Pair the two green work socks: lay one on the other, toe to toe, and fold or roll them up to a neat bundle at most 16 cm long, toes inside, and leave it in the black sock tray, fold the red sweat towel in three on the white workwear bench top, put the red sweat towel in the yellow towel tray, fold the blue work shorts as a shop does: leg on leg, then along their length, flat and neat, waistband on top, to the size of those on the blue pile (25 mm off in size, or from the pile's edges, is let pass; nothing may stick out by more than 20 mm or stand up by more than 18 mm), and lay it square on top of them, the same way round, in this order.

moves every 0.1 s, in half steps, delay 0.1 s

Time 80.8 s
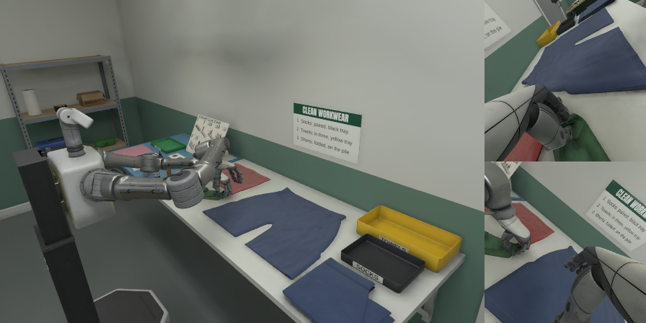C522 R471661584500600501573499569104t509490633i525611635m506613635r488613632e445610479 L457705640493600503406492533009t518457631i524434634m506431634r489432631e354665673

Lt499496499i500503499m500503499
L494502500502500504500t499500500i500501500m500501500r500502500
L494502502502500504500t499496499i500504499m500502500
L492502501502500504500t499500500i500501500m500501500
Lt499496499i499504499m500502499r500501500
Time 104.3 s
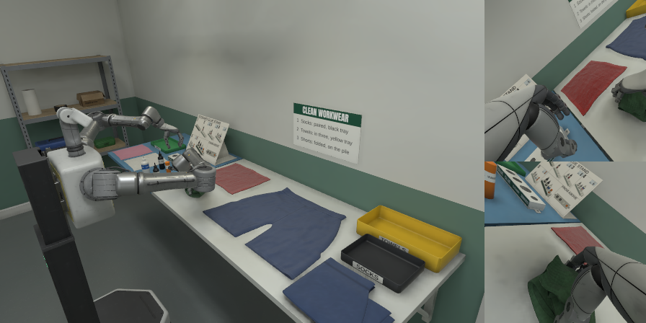C522 R419704662501600501552499585104t509490633i525611635m506613635r488613632e448642564 L387651705500600500408500460048t513481634i525417636m507417636r489417631e275608709

R500502496
R500508498
R500510498
R500506498
R500504496
R500504496
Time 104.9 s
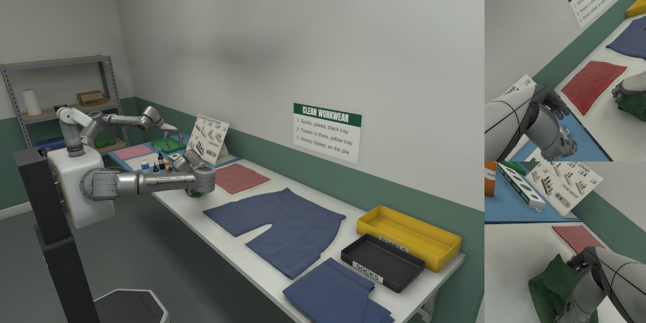C522 R419705662501600501552499585104t509490633i525611635m506613635r488613632e447643563 L387651705500600500408500460048t513481634i525417636m507417636r489417631e275608709

hold
R500504498 L500498496
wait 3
Rm501500501
Rt500501500
Rt500503500
Rt501504501
Rt501506502i500499500m500497501r500498500
R500502498t501506502
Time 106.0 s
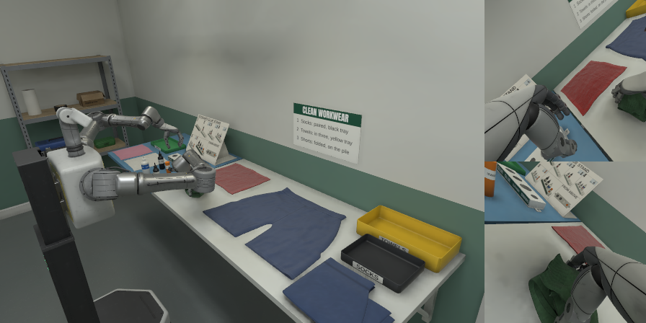C522 R419705662501600501552498585104t509491633i525610636m506613635r488613632e447643564 L387651705500600500408500460048t513481634i525417636m507417636r489417631e275608709

Rt501505502i500499500m500496500r500497500
Rt500505502i500504499m500499500r500496500
R500502496t500509502i500503499m500499500
R500502496502500500500t500513502i500501500m500498500
Rt500514501i500497501
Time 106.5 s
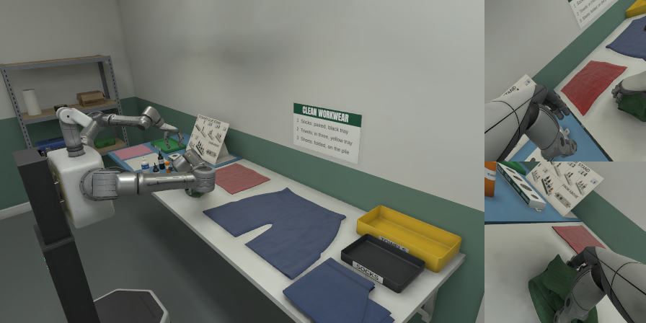C522 R419705662501600501552499585097t510496635i525608636m506611636r488608632e447643564 L387651705500600500408500460048t513481634i525417636m507417636r489417631e275608709

R500502498t500511501
Rt500509500m500499500r500499500
R500502498t499507500i500498500m500498500r500498500
Rt499507500i500498500
Rt499506500i500497500m500497500r500497500
Rt499507500i500497500m500497500r500497500
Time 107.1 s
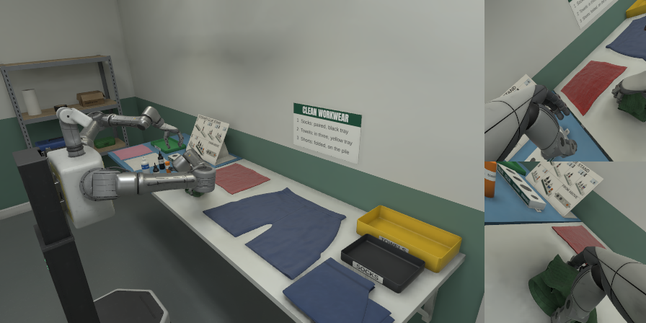C522 R419705662501600501552499585082t511506635i524603637m506606635r488605631e447643563 L387651705500600500408500460048t513481634i525417636m507417636r489417631e275608709

Rt499507500i500497500m500497500r500497500
Rt499506500i500497500m500497500r500497500
Rt499506500i500497500m500497500r500497500
Rt499506500m500497500r500497500
Rt500506499i500498499
Rt500507499i500498499m500498500r500498500
Rt500507499i500496500m500497500r500497500
R500500498t500508499i500494500m500494500r500494500
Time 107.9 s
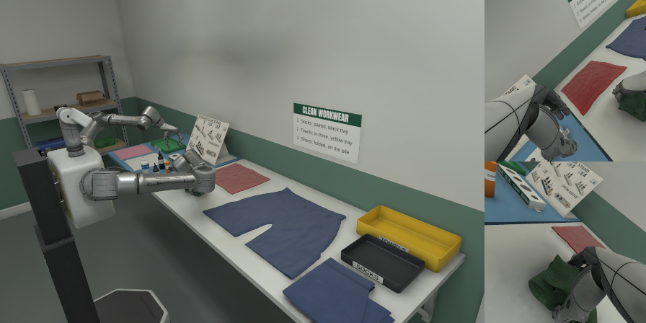C522 R419705662501600501552499585070t512513634i524597636m506601635r489599631e448643563 L387651705500600500408500460048t513481634i525417636m507417636r489417631e275608709

Rt500508500i500494500m500494500r500494500
R500502498t500508499i500494499m500494499r500494500
Rt500508499i500494499m500495499r500494500
Rt500508499i500494500m500495500r500494500
Rt500508499i500494500m500494500r500494500 L500498498
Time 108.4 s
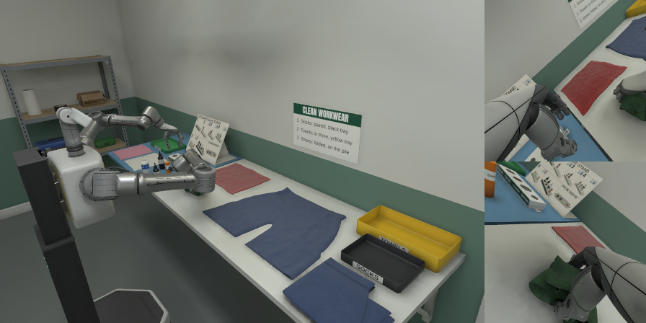C522 R419705662501600501552499585053t514521633i524588635m506592635r489590631e448643563 L387651705500600500408500460048t513481634i525417636m507417636r489417631e275608709

Rt500508499m500495500r500495500
Rt500508499i500495499m500495500r500495500
Rt500507499i500495499m500495500r500495500
Rt500505499i500494499r500496500
Rt500505500i500495500m500496500r500496500
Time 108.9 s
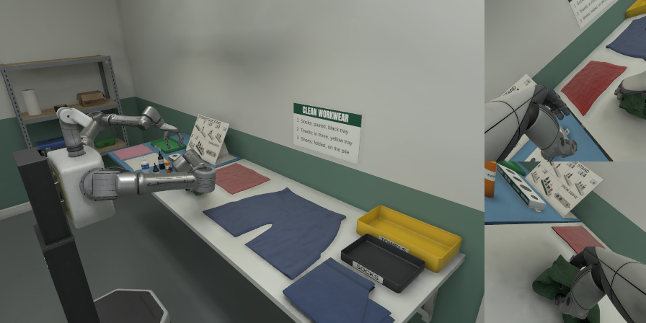C522 R419705662501600501552498585037t515530632i524582635m506584635r489582632e448643563 L387651705500600500408500460048t513481634i525417636m507417636r489417631e275608709

R500502498t500505500i500496500m500497500r500496500
Rt500505500i500496500m500497500
Rt500503500m500497500r500496500
Rt500505499i500496500m500497500
R500502498t500504500m500497500r500497500
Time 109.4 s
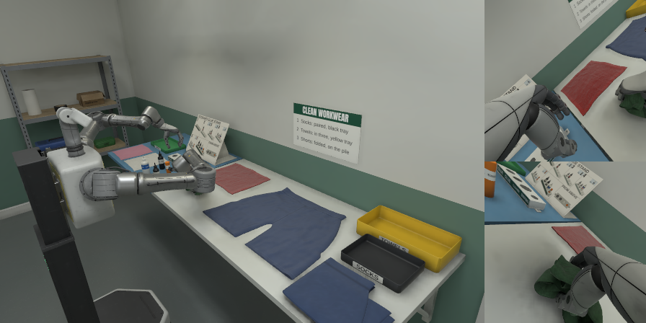C522 R419705662501600501552498585030t516532633i524577635m506579635r489577632e448643563 L387651705500600500408500460048t513481634i525417636m507417636r489417631e275608709

Rt500506499i500496500m500497500r500497500
Rt500506499i500496499m500497500
Rt500506498i500496499r500497500
Rt500503500i500498500
R500500498t499500500
Rt499498501i500501500
Rr500498500
Rt499498501
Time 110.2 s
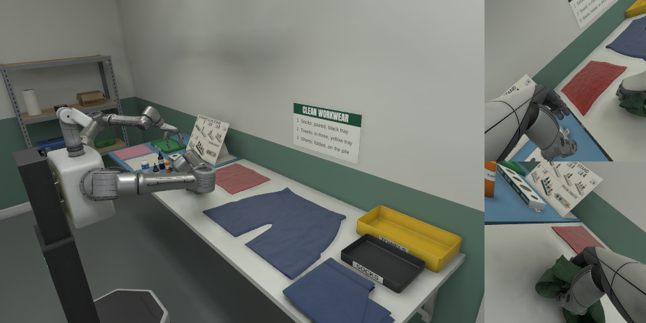C522 R419705663501600502552498585025t516535633i525575635m506576635r489572632e448643563 L387651705500600500408500460048t513481634i525417636m507417636r489417631e275608709

Rt499497501
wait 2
Rm500500501
Rt499497501i500500501
R498502496
Rt500501500i500497500m500499499
Rt500506499i500494499m500497499r500499499
R500500496t500509498i500493499m500497499
R500500498t500509498r500498500
Rt500508498i499495499m500497500r500498500
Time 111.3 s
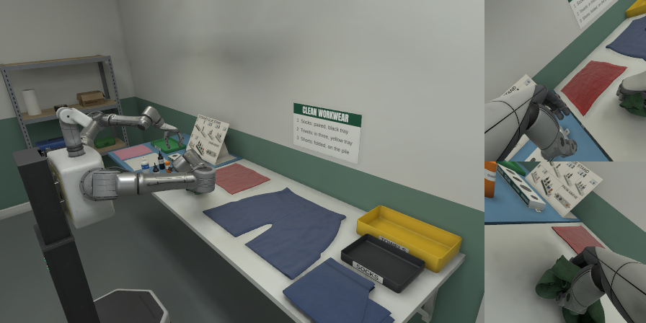C522 R419705662501600501552498585019t516537633i525572635m506574635r489571631e448643563 L387651705500600500408500460048t513481634i525417636m507417636r489417631e275608709

R498500498t500506498r500497500
Rt500506498m500497499
Rt500506498i500496499
R500502498t500505499
Rt500505499
Rt500505499
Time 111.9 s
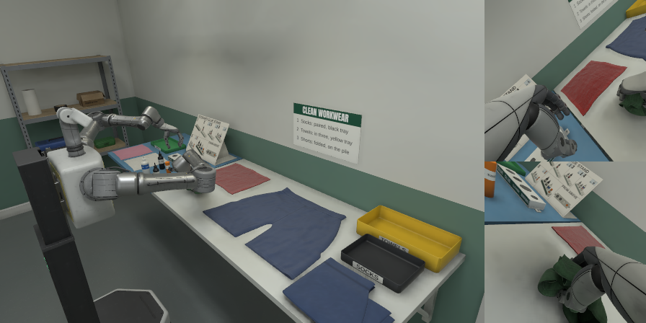C522 R419705662501600502552498585014t517540633i525570635m506571635r489568631e448643563 L387651705500600500408500460048t513481634i525417636m507417636r489417631e275608709

Rt500506498m500498500r500499500
Rt500506498i500496499
Rt500506498
Rt500506498
Rt500506498r500499500
Rt500506498
Rt500505499
Rt500505499
R500498498t500505498
R500494496t500506498
R500484496t500505499
R500472496498500500500t500506499r500499500
R502462494498500502500t500506498
R505456492498502502500t500505499r500498500
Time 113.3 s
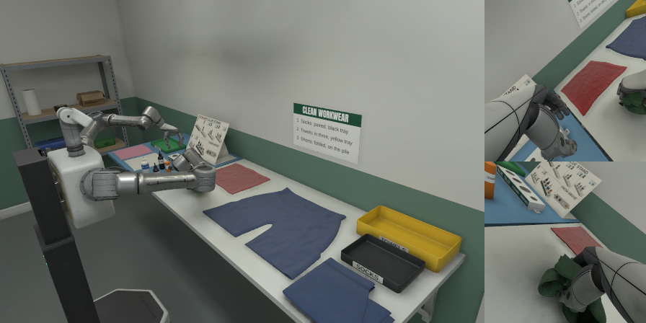C522 R419702662501600501552499585013t517540633i525569635m506570635r489568632e448640563 L387651705500600500408500460048t513481634i525417636m507417636r489417631e275608709

R509454493t500502499i499498500
R509456491500502500500t499501500m500499500
R511458489500504500500t499500500i500499500
R513460487500506500500t499500500
R517462483500506500500t499500500
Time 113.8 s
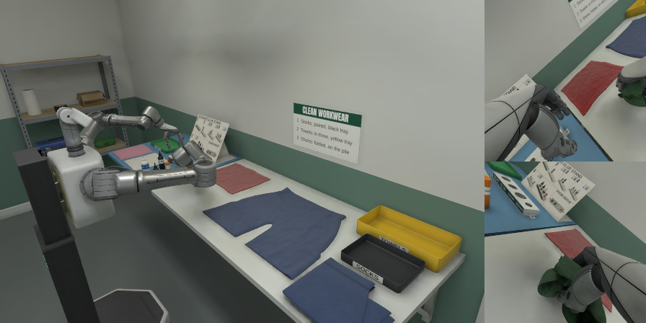C522 R422691660500600500554500584016t517538634i525570635m506570635r489567632e450633561 L387651705500600500408500460048t513481634i525417636m507417636r489417631e275608709

R521462481500506500500i500499500m500500501
R525464480500508500500t500499500i499500500
R528466476498508500500
R528470476498508500500
R528472478500508500500i501500500m500500499
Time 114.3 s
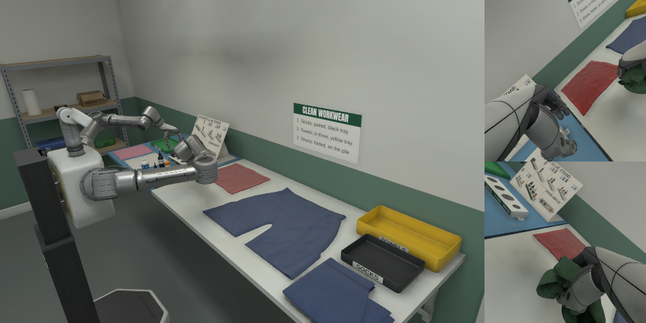C522 R428682655500600500560500580019t516535634i524570635m506571636r489567632e452627556 L387651705500600500408500460048t513481634i525417636m507417636r489417631e275608709

R521480481500508500500
R515486485500506500500
R507492490t500502500i500499500
Rt500504499i499498500m500499500
Rt500505499i499497499
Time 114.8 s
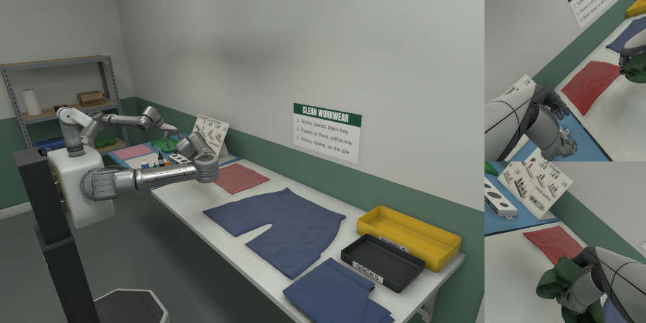C522 R432679652500600500563500577018t516536634i525570635m506571635r489567632e453625553 L387651705500600500408500460048t513481634i525417636m507417636r489417631e275608709

R500498498t500504499
Rt500502500i500499500
Rt500501500
Rt499500500
Rr500499500
hold
B500499500
Ri501500500 B500497500
Rt500501500 B500495500
